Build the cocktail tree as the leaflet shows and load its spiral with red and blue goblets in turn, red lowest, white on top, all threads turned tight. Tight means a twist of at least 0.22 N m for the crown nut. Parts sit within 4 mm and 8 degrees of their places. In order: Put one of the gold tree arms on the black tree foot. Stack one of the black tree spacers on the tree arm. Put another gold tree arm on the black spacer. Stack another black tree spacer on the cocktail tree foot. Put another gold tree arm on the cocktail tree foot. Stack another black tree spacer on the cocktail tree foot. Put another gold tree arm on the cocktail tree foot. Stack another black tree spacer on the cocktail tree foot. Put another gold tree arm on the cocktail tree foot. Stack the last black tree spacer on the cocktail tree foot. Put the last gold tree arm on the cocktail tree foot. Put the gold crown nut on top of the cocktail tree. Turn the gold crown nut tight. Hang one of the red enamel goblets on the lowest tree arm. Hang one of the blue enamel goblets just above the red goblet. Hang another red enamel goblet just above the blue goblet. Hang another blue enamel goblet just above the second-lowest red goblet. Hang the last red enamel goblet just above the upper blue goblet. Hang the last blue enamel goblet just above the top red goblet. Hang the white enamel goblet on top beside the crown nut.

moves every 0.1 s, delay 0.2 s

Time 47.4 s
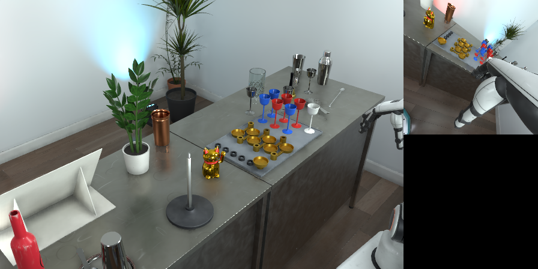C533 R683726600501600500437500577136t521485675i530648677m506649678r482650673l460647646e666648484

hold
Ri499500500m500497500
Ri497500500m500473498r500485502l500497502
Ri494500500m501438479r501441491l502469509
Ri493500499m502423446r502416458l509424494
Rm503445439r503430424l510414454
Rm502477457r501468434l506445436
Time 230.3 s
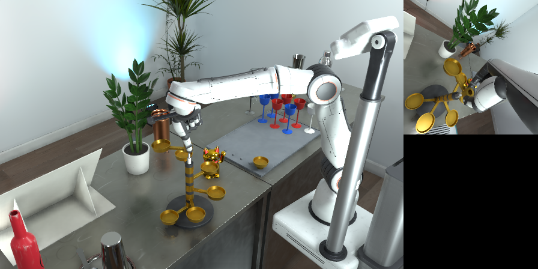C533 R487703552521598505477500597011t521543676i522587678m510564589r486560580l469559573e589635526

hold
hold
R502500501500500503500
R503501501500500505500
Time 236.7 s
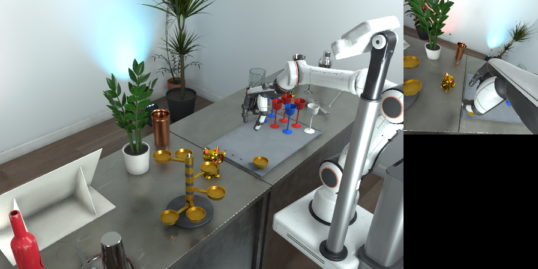C533 R552713607481598489447499585035t521527677i522606678m509562605r485558594l470556585e634635500

R521529525498496503500
R521537525498495504500
R518545522497495504500
R516551519497495504500
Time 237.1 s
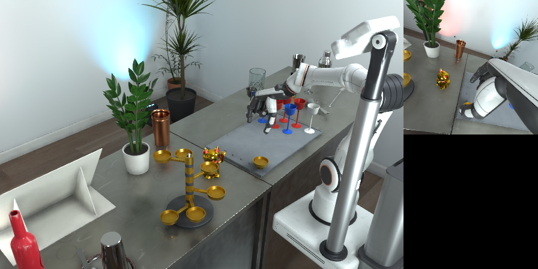C533 R560722616477596484442500581054t521514677i522618678m509562606r485558594l470556585e626632508

R512554515497495504500
R508553510497495503500
R504546505498497502500
R502537502499498502500
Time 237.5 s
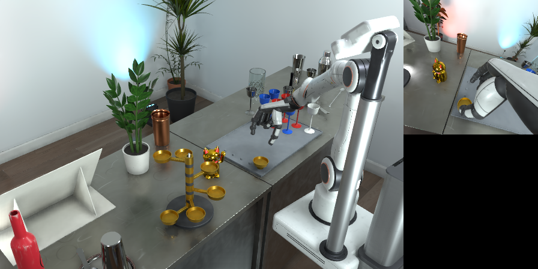C533 R566746625472593475434500575055t521514677i522618678m509562606r485558594l470556585e619630539

R501529500500498501500
R501519500
R501509499501500500500
hold
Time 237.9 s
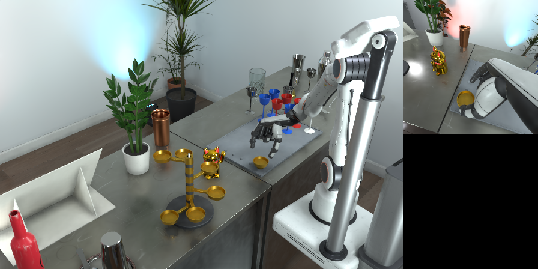C533 R567760626470591471431500573055t521514677i522618678m509562606r485558594l470556585e618632551

hold
hold
hold
hold
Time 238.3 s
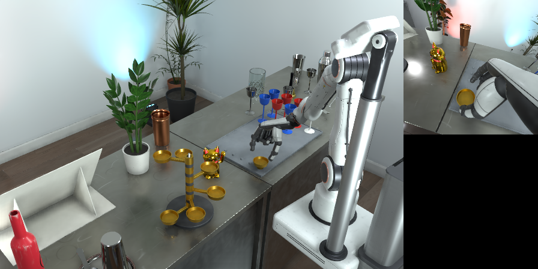C533 R567763626470591472431500573055t521514677i522618678m509562606r485558594l470556585e618632552

R499499499
hold
hold
R500500499
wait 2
R501505498
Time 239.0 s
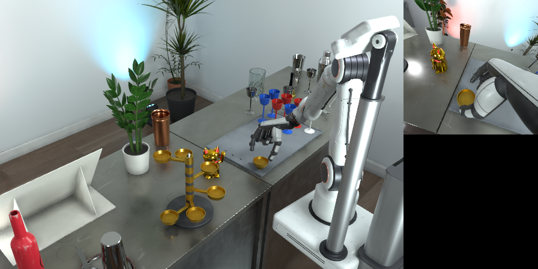C533 R567763626470591472431500573055t521514677i522618678m509562606r485558594l470556585e618632552

R502513496
R502517496499500500500
R502518497t500506500i500499500
R501514499t500509500i500496500
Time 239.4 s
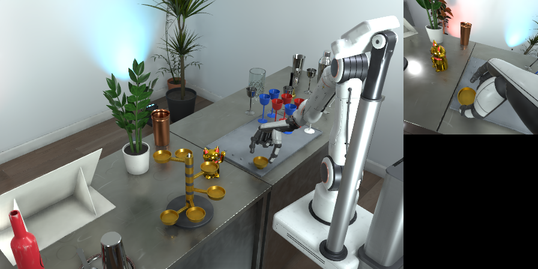C533 R567766625470591472431500573055t521514677i522618678m509562606r485558594l470556585e618633554

R500511499
R500506499t500505500i499496500
Rt500503500i499495500
Rt500503500i500495500
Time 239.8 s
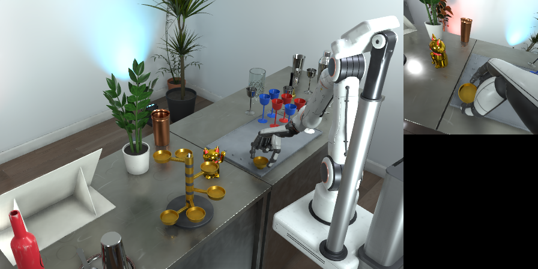C533 R567773625470591471431500572044t521522677i522614678m509562606r485558594l470556585e617635560

Rt500503500i500494500
Rt500501500i500497500
Rt501506499i501493499m500500497r500500498l500500498
Rt501512498i501489498m500499495r500500496l501500496
Rt501513498i502488498r500500496
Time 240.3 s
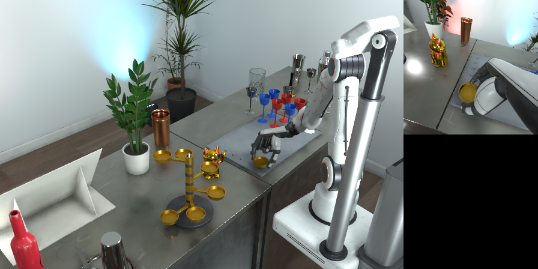C533 R567773625470591471431500573042t521523677i521611679m509562606r485558594l470556585e617635560

R500498500t500514498i501487498m500500495r500500496l501501496
R500492500m500500495r500500496l501501496
R500483500r500501496
R495473498500501500500t502513499m500500496r500501496l500501497
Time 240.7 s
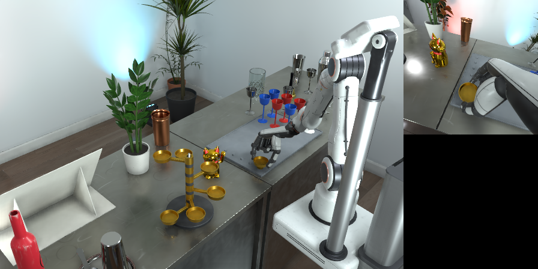C533 R567772625470591471431500573039t521525676i522610678m509561600r486557589l470556580e617635560

R488466496500502500500m500500496r500501496l500501497
R480460493500503500500
R474455490500505500500m500501496r500501496l500501497
R470452487500505500500
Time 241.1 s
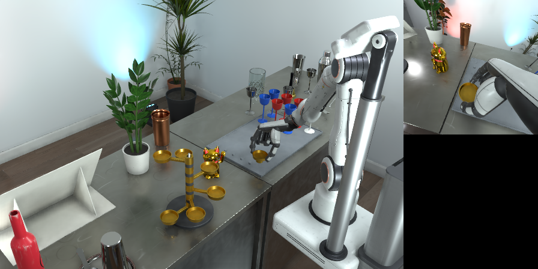C533 R565762624470591472433500574039t521525677i521609678m509561594r486558584l470558576e618632550

R468452484500506500500
R468454483500506500500t501513498m500502498r499502498l500501499
R468457482499506501500
R469461482499506501500
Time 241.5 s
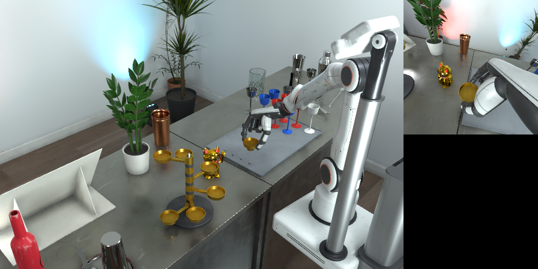C533 R552742619468592475439500579040t521525677i521609678m509562591r486559581l469559573e620629528

R472466482500506501500
R473469482500505501500
R474472481499505501500
R475475481499505501500
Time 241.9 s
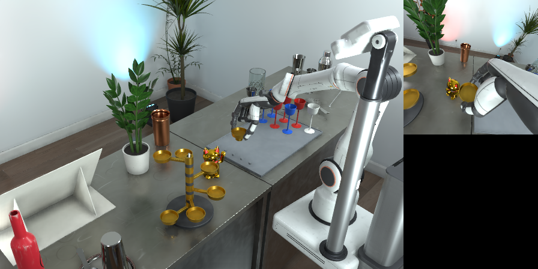C533 R538725611466592479447500585041t521525677i521610678m509564589r485560580l469560572e627631515

R476476480499504501500
R476477479499504501500
R477479478499505500500
R476480477500505500500
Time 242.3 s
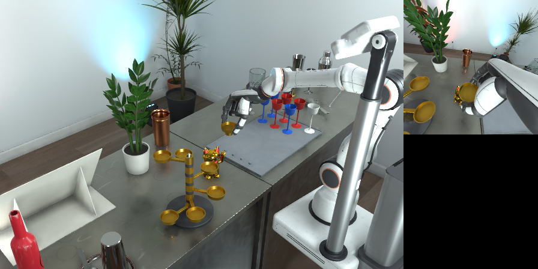C533 R526713602464591481454500589041t521525677i521610678m509564589r485560580l469560572e636632512

R475482475500504501500
R473482471499504501500
R472483468499505500500
R469485462499506500500
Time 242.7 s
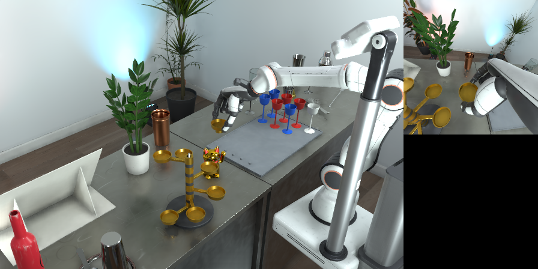C533 R516705593462591484460499592041t521525677i521610678m509564589r485560580l469560572e640633514

R467488457499506500500
R467492453500505500500
R469497452500505500500
R474502456499504500500
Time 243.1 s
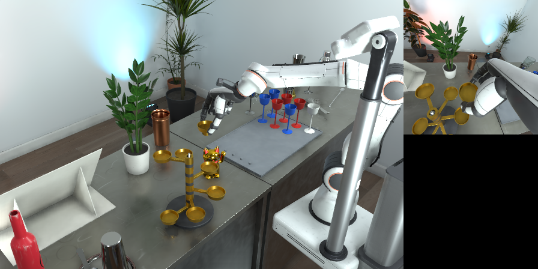C533 R503698577461591488469500595041t521525677i521610678m509564589r485560580l469560572e640632522

R480506463498502500500
R487509473498501500500
R492510481
R497506490
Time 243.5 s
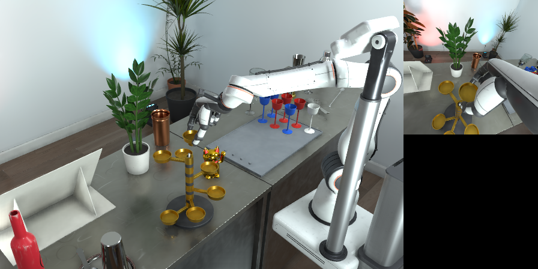C533 R491699557460591491476499597041t521525677i521610678m509564589r485560580l469560572e631630528

R500502497
hold
hold
R501499501500500500500
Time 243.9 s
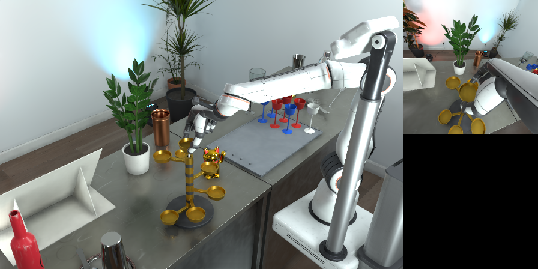C533 R488702552460591490477500597041t521525677i521610678m509564589r485560580l469560572e628630529

hold
R502500501
R503501503499501499500
R502503503
R501504502
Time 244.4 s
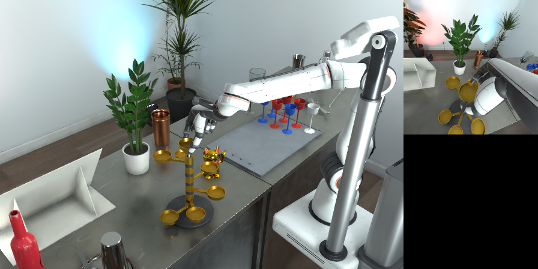C533 R488702552460591490476500597041t521525677i521610678m509564589r485560580l469560572e628630529

R502505501
R502505501
R502505501
R501505501
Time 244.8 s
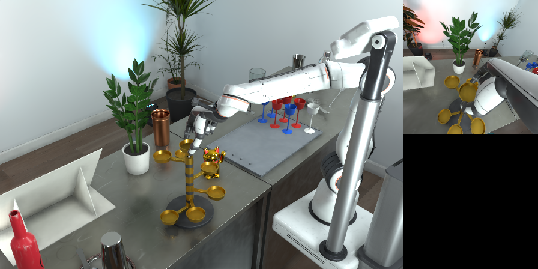C533 R489704553461591490477501597041t521525677i521610678m509564589r485560580l469560572e627629529

R501504501
R501502501
R501499501
hold
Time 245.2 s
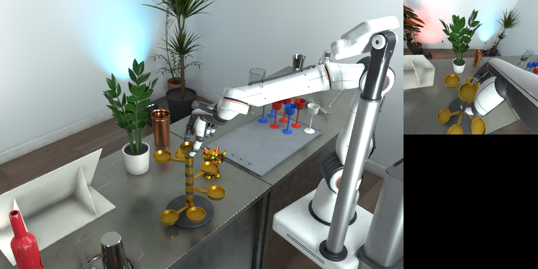C533 R489706552461591490477501597041t522524677i521609678m509564589r485560580l469560572e627629529

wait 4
Rt500508499i501493499
Rt500501500i500499500
Rt500499500i500501500
Rt500499500i500502500
Rt500498500i500502500
Rt500498500i500502500
Rt500492500i500507500m500499505r500499502l501498503
Rt500492500i500507500m500499508r500499505l500498504
Rt500494500m500499508r501496507l501497508
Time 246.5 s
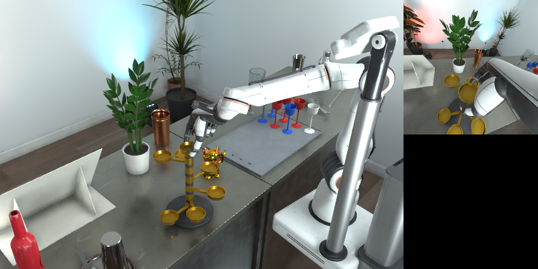C533 R489706553461591490477501597046t522521677i521612678m509564589r485560580l469560572e627629529

Rm500500509r500498508l500499505
Rm500499508r500500506
Rm500499506r500501505l501500502
Rr500500503l501500502
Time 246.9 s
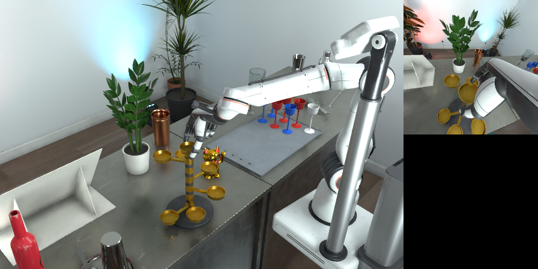C533 R489706553461591490477501597056t522513677i521618678m509563601r486557588l469557580e627629529

Rt500501500m500500501r500500503l501500502
R501497501m500500501r500500502l500500502
R501491500
R502485499l500499502
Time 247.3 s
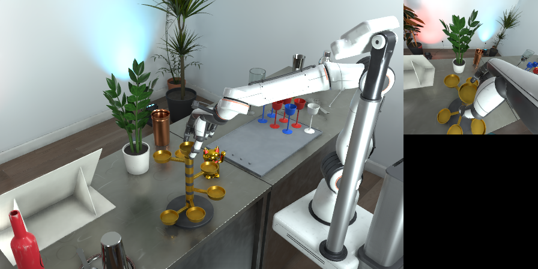C533 R489706553461591490477501597055t521513677i521618678m509562605r486557593l469557582e627629529

R502484498
R502486496l501499501
R503489491
R505492488
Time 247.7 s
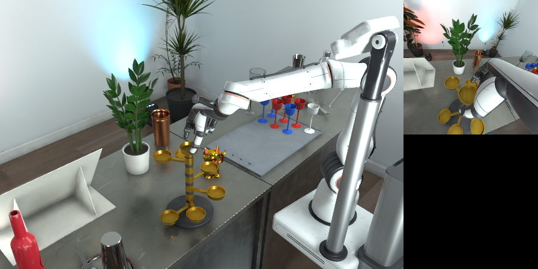C533 R489700552461591490477501597055t522514677i521618678m509562605r486558594l469556584e628630529

R505496486
R504501486
R504507488
R504511492
